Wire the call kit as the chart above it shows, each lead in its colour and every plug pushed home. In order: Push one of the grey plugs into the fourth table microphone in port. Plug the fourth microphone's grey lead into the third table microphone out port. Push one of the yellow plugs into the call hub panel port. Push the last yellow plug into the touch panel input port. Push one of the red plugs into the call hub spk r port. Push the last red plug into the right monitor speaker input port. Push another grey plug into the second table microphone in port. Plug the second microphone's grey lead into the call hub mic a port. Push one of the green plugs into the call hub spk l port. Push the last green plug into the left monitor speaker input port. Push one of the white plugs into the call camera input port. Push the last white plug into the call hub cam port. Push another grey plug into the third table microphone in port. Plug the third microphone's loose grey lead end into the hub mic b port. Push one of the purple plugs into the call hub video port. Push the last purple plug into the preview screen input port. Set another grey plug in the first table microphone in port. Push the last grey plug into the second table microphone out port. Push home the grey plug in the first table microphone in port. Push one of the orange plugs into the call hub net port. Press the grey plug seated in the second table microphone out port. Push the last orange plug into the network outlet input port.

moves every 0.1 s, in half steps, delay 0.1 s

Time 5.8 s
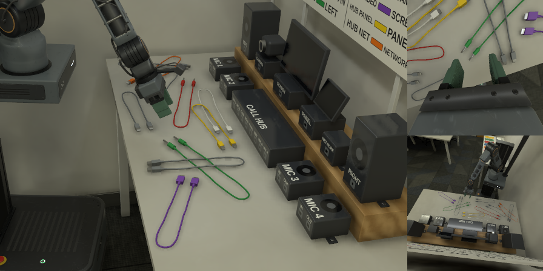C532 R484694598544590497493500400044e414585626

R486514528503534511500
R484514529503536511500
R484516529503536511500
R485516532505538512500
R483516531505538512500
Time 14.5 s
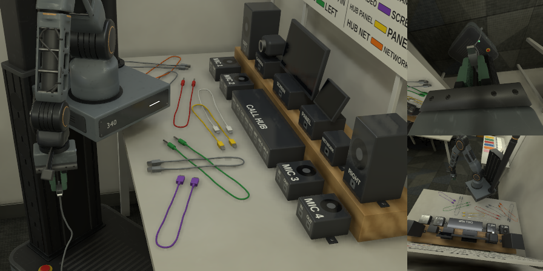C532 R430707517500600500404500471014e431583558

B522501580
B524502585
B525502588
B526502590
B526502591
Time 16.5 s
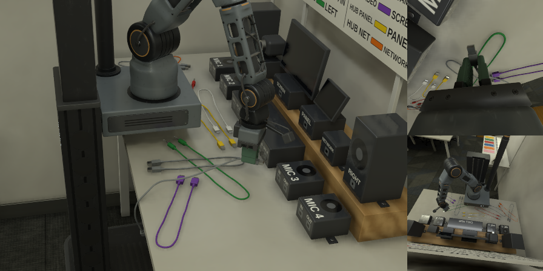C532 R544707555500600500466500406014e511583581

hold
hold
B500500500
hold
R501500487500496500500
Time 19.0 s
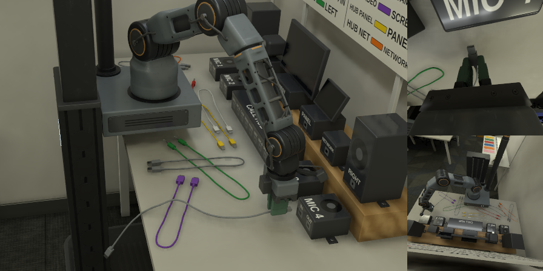C532 R560718513502600501524500403014e519608559

R533526505
R529510507
R524500506
R517500505
R511500502
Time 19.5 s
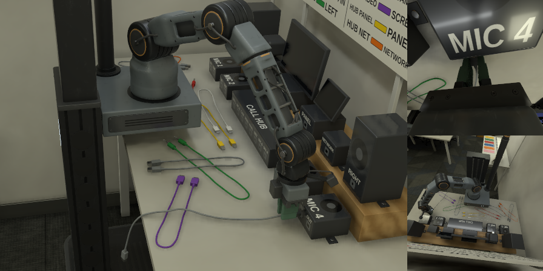C532 R565720514502600501524500403014e522613560

hold
hold
hold
hold
R510502504500500497500
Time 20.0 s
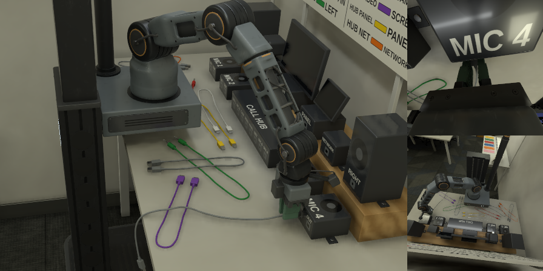C532 R566720514502600501524500403014e523613560

R517502505501500493500
R522504506502500491500
R524504506
R524500506499498504500
R526496507495498514500
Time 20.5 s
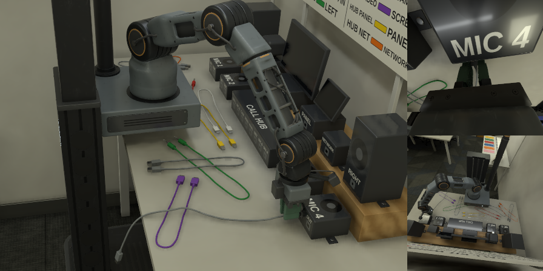C532 R568720515503600501524500403014e523614560

R519496506496500513500
hold
hold
hold
hold
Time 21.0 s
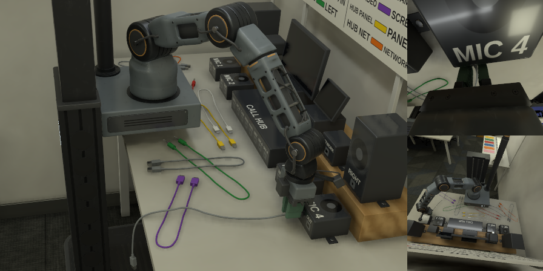C532 R568719515496600499524501403014e525615561

hold
R519500506
hold
hold
R509502502501498490500
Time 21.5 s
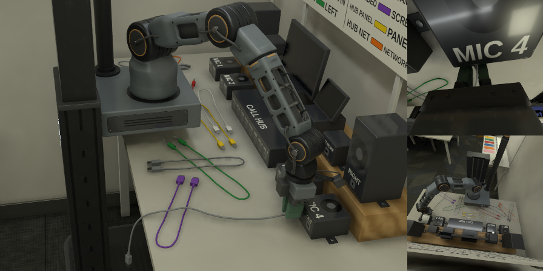C532 R568719515496600499524500403014e525615561

R501504501502498486511
R500502500
R501500501501500496500
R501500501
hold
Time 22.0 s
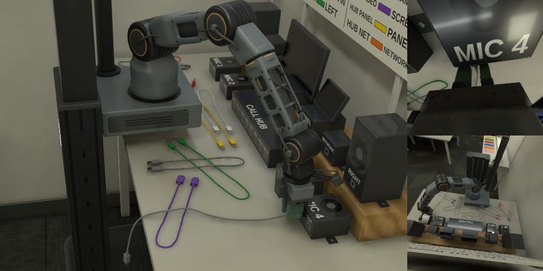C532 R568720515502600500524500403025e524614560

R497500497
R497496497
R496476499
R493454502
R485438508500494500500
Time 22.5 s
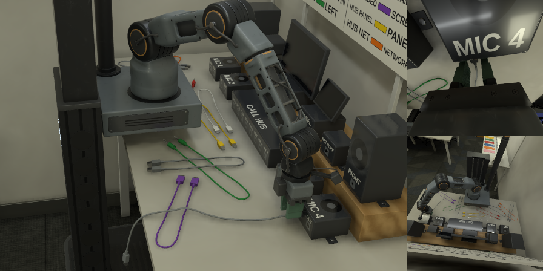C532 R567715514502600500524500403025e522610561

R477432520500486503503
R480436552499470504500
R486444584499452504500
R489452611499438504500
R487462625499430504500
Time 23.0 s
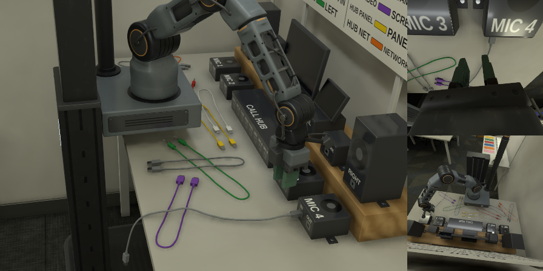C532 R562698534499600499559499419028e517592573

R487482631500428503500
R487498634501426501500
R486508635501424501500
R486510635501424501500
R487512637503424500500
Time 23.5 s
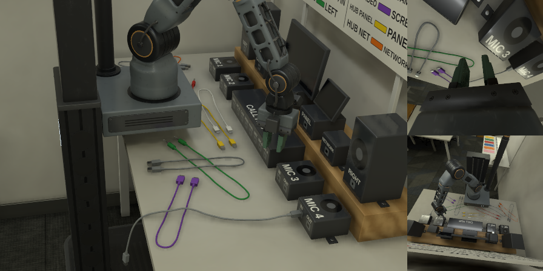C532 R558699568499600498596500474028e514581591

R487512634503424500500
R488510627503430500500
R489510617503436500500
R492508590503450500500
R493506561503466500500
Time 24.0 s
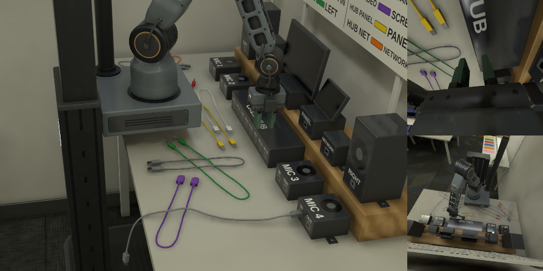C532 R555701597500600499596500528028e513578604

R497504530503482500500
hold
R501500501500500500500
hold
hold
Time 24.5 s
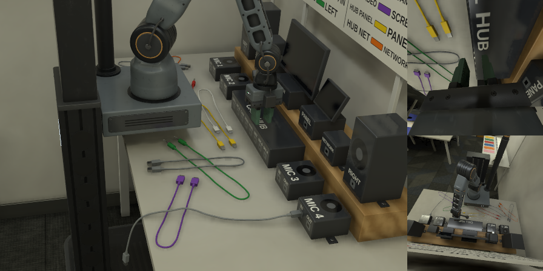C532 R554701599500600499595500533028e513577606

B499500501
B494500509
B485500525
B474499545
B466498560
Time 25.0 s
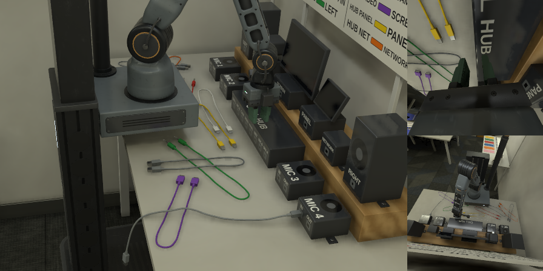C532 R548701605500600499591500540028e508578608

R499500501 B460497568
R499500501 B459497567
B460498565
B466498555
B473499543
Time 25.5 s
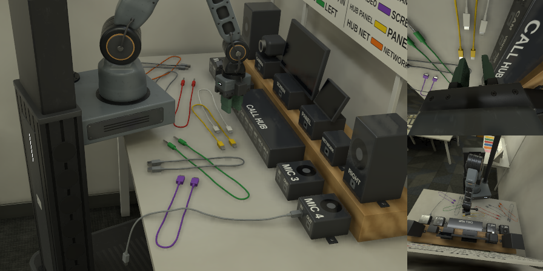C532 R529701617501600499581500559028e488578612

B484499526
B492500506
R504500498 B492500488
R501500499 B482500470
R498498496 B471501453
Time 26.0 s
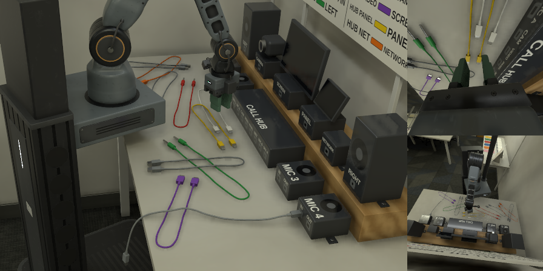C532 R523701614500600499580500560028e482578608

B462502440
R500500497 B457502431
B454503429
B454503428
B457503432
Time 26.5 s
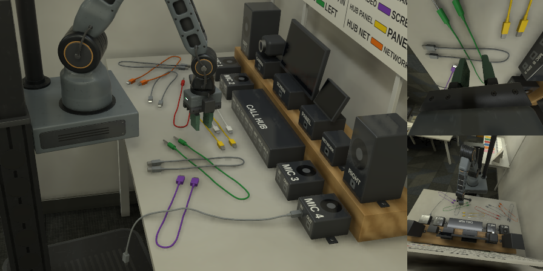C532 R503701578500600499593500537028e464578585

B463502443
B472501457
B482501474
B492500489
R502500504
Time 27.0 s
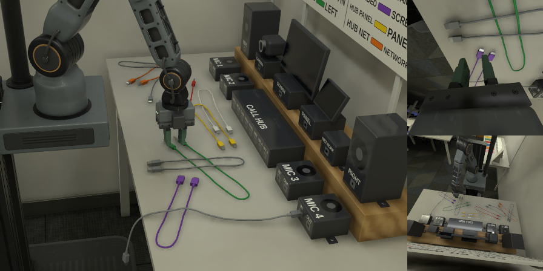C532 R492701564500600499597500526028e451578574

hold
hold
hold
hold
R500500503500498500500
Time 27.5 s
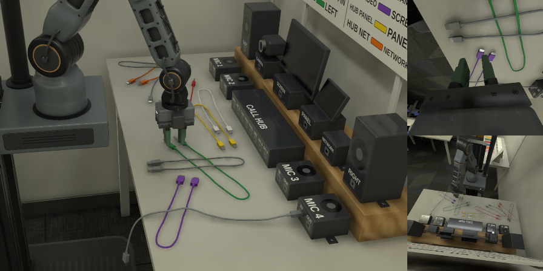C532 R492701565500600499596500526028e451577574

R501504517500490500500
R499510537500480500500
R499518564500466500500
R499522585501454501500
R499524596501448501500
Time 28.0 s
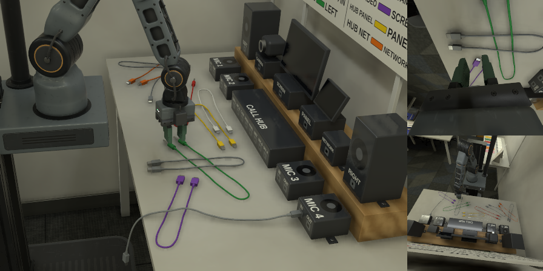C532 R492705580500600499585501552028e454579580

R500524592503450500500
R499520572503460500500
R501512550501472499500
R501506525500486500500
hold
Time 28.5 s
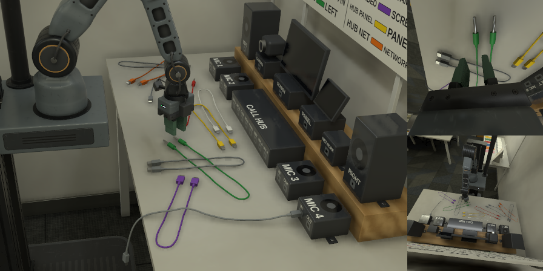C532 R492709594500600500569500572028e458581589

hold
hold
R501500493501516499494
R502500483501536499500
R503500470500562500500
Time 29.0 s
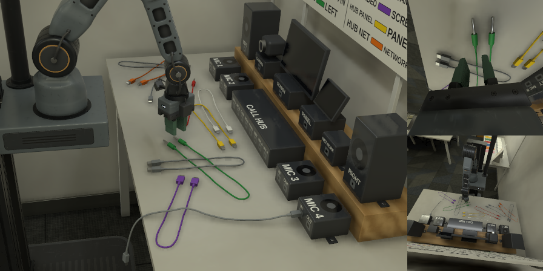C532 R492709592500600500577499564022e458581588

R502500462500580500500
R504502457500590500500
R503502455500596500500
R505502456499596501500
R503502455499596501500
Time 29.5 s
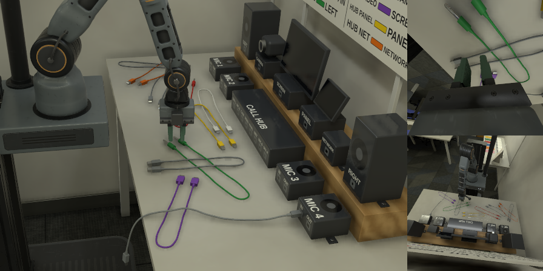C532 R493709581500600500599500489022e459582582

R503502455500596500500
R503502455500598500500
R505502456500596500500
R505502456499594501500
R503502455499596501500
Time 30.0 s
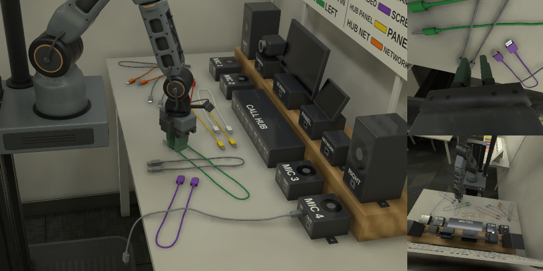C532 R494710568500600501548501412022e460583575

R503500455499596501500
R502500453499596499500
R496502453499596499500
R493502454500596500500
R492502452500596500500
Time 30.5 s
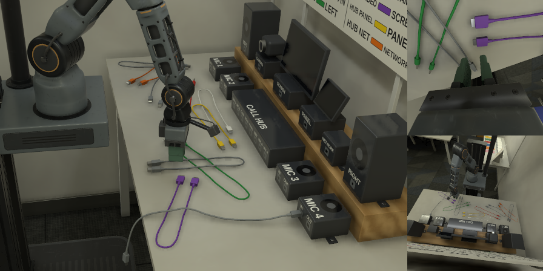C532 R494710557500600501471501404022e459584568

R490502451499596501500
R488502451499598501500
R485502451500598500500
R482502449500596500500
R482500449500596500500
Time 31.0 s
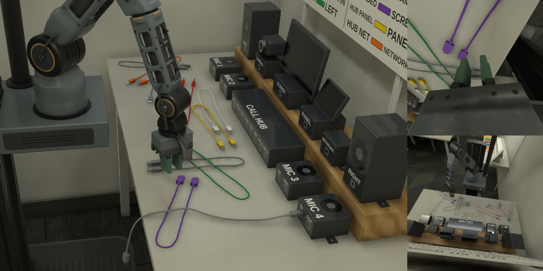C532 R490710544500600501408501460022e457585560

R482500449499596501500
R480502450499596501500
R479502449500596500500
R479502449500596500500
R479502449499598501500
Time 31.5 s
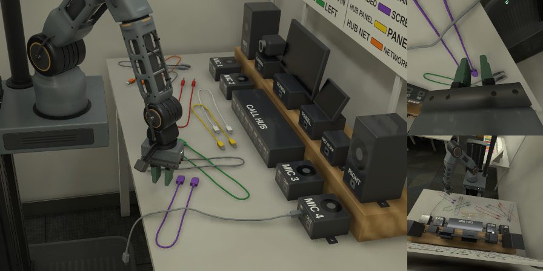C532 R485711531500600501411500545022e454586553

R480502450499596501500
R480502450500596500500
R482502451500592500500
R484502456499586501500
R487500464499568501500
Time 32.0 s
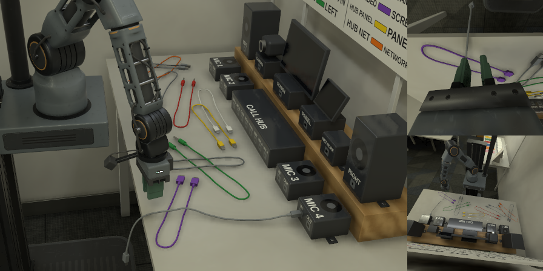C532 R480711517500600501481499598022e451588546

R492500476499546501500
R495500488500522500500
R498500496499506499500
hold
R500500500500500500500
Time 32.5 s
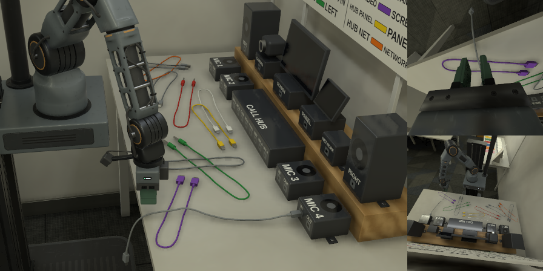C532 R479711514501600500495500600022e450588544

hold
hold
R500518503499496501500
R502538504499490501500
R503552506500490500500
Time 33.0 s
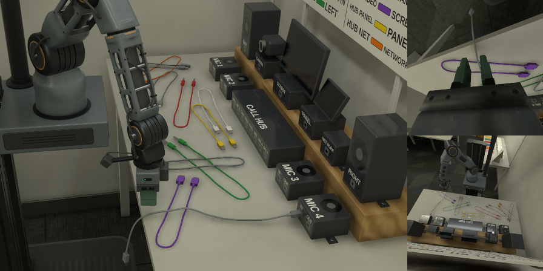C532 R479715515500600500492500600022e452591543

R503552503500492500500
R500548503500494500500
R501538501
R500520500
hold
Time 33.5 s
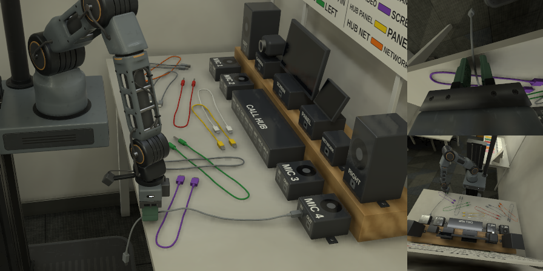C532 R479726515500600500488500599022e456598538

R500500500
R500500500500500500478
hold
hold
hold
hold
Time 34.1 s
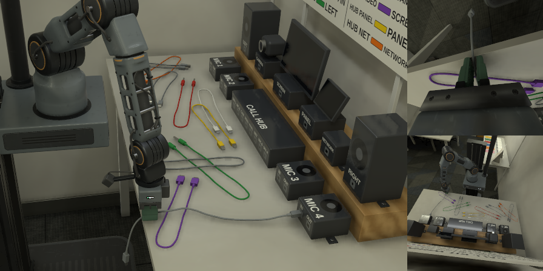C532 R479726515500600500488500599004e456598538

hold
hold
hold
R507478501500504500500
R514454499500508500500
R521432498500510500500
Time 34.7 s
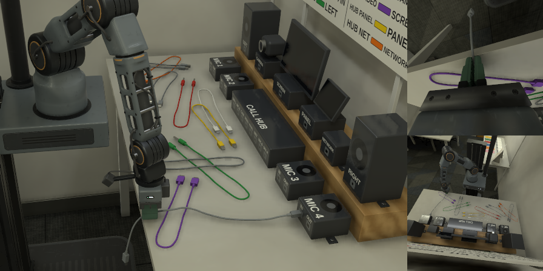C532 R480723515500600500490500599004e455595540

R524424497500512500500
R528420496499516501500
R530422497499520501500
R534424495500524500500
R538426494500530500500
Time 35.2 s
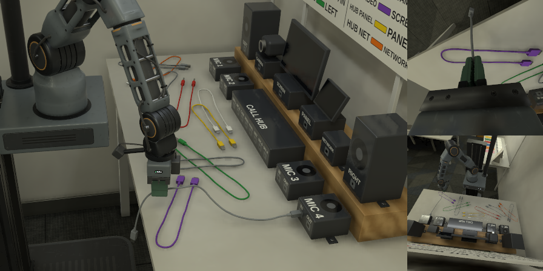C532 R488701514500600500507500600004e450585549

R541426494500534500500
R544428494500536500500
R544434494500526500500
R541440494500510500500
R531458496500480500500
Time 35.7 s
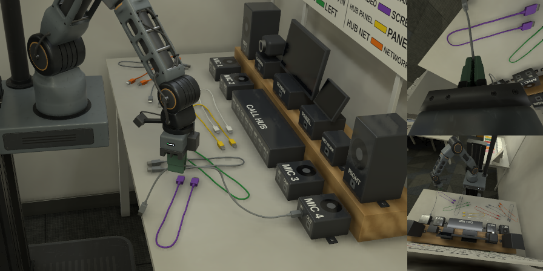C532 R498685513500600500530500595004e448581555

R521478498500454500500
R513492498501440501500
R508498500501436501500
R506498500500436500500
R506500500500438500500
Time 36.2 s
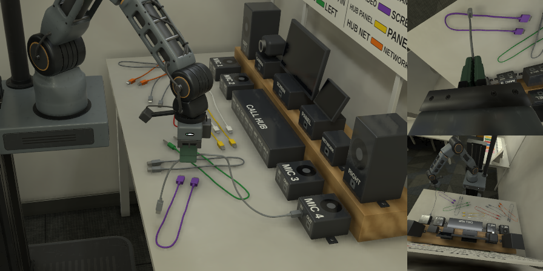C532 R503680513499600500480500598004e449581555

R506498500500438500500
R506500500500438500500
R507498498501438499500
R507500498501436501500
R507500498501436501500
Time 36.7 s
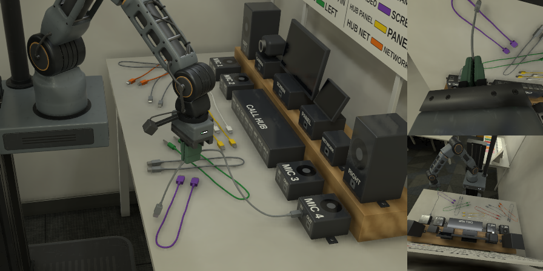C532 R504680512500600500431500572004e449582555

R507500501500436500500
R506498500500438500500
R506498500500438500500
R506498500500438500500
R506498500500436500500
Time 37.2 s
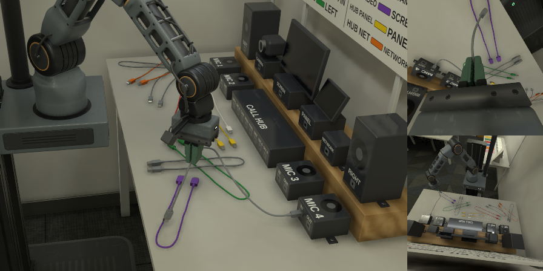C532 R506680512500600500404500529004e450582555

R506498500501436501500
R508500500501436501500
R508500500500436500500
R506498500500438500500
R506498500500438500500
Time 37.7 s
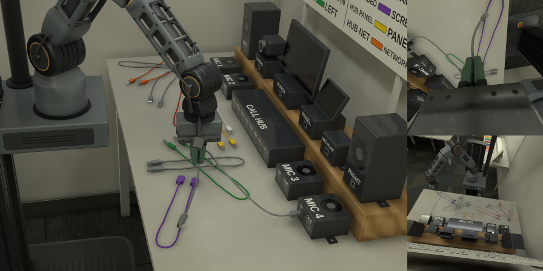C532 R508679512500600499406500467004e451583555

R506498500501436501500
R506498500501436501500
R506498500500438500500
R506500500500438500500
R506500500501436501500
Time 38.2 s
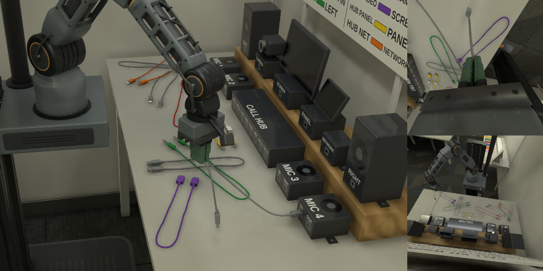C532 R509679512500600499434499425004e452584554

R507500498501436501500
R508498500501438499500
R507498501501438499500
R506498500500436500500
R506498500500436500500
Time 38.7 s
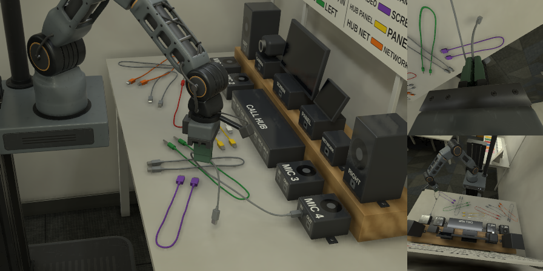C532 R511679512500600500486500401004e453585554

R506498500500436500500
R506498500500438500500
R507498498501438501500
R507498498501436501500
R506500500500442500500
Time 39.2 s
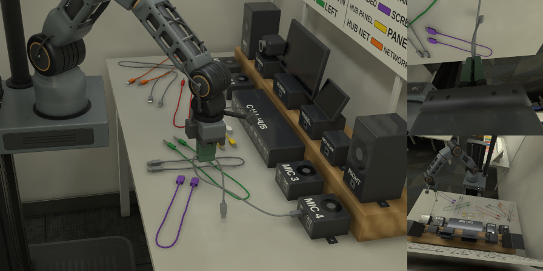C532 R513678512500600500547500412004e454585554

R503500500500462500500
hold
hold
hold
R501498501500474500500
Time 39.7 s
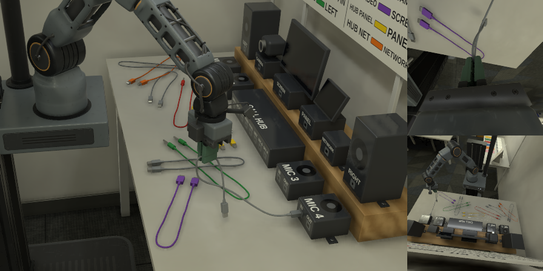C532 R513678512500600500561500421004e454586554

R506498500500448500500
R507498501500438500500
R506500500500438500500
R506498500500438500500
R507498498500436500500
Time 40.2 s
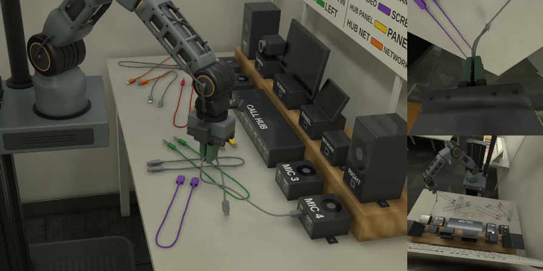C532 R515678512500600500592500462004e455586554

R507498501500436500500
R506500500500438500500
R506500500500446500500
R504500498501458501500
R503500500501476501500
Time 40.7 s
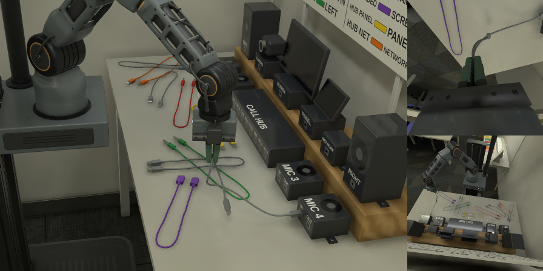C532 R516678511500600499600500509004e456587553

hold
hold
R512500481499504499500
R526502459500506497500
R537504444501510499500
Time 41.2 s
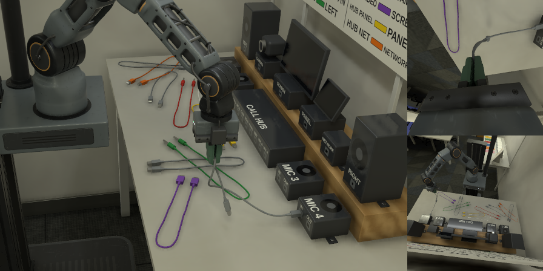C532 R518678509500600499599500514004e458590551

R541506437500510500500
R542506436500512500500
R543506434500512500500
R543504434499512499500
R542506436499510499500
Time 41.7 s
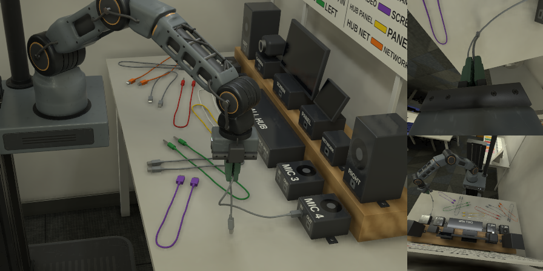C532 R530679491500600500600500503004e466606541

R534516442499510499500
R524530449499512499500
R507540463499512499500
R490548478500508500500
R474552490500506500500
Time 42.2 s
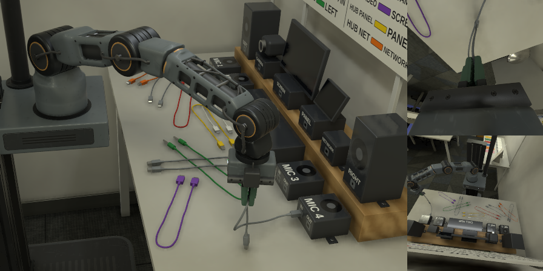C532 R534688480500600500600500494004e470625534

R463556499500504500500
R456554504499504499500
R452554505500504500500
R454554507500504500500
R458556505
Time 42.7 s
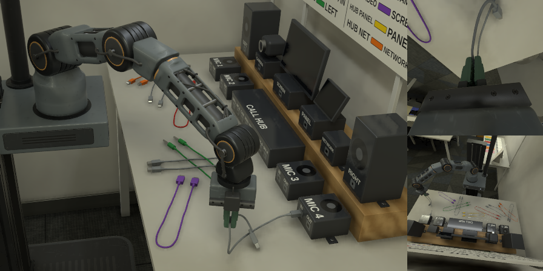C532 R523702480500600500600500490004e466618533

R461556505500504500500
R465558506
R469560507
R472560504500502500500
R473554503500504500500
